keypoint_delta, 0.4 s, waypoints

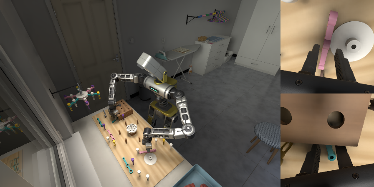R -332 1066 1030, 0 100 0, 80 0 -60, 28. L 7 1045 645, 0 100 0, 9 0 -100, 30. Base. Camera 1113, -3 59 81, 100 6 0

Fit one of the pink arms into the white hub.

L499529502501500500500500499 B500500500
